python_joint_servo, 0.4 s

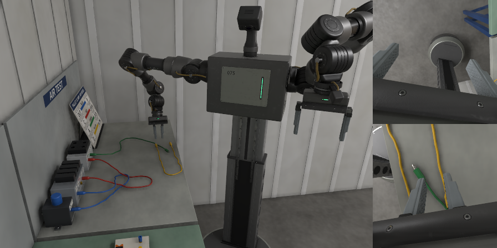R joints -8 98 -118 124 52 0 34, 25 -501 993, 32 22 -92, 57 -82 0, 28. L joints 138 25 -134 86 -74 44 140, 555 304 1372, 0 0 -100, 0 -100 0, 110. Torso joints 926. Base. Camera 1400 246 1710, -85 -36 -38, -38 92 0
right.servo_j([-0.142, 1.710, -2.063, 2.156, 0.908, -0.006, 0.594])
right.gripper.move(0.028)
left.servo_j([2.416, 0.436, -2.345, 1.509, -1.297, 0.765, 2.448])
left.gripper.move(0.110)
torso.move(0.926)
base.move(0.000, 0.000, 0.000)

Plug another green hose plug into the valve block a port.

right.servo_j([-0.140, 1.675, -2.006, 2.119, 0.750, 0.022, 0.332])
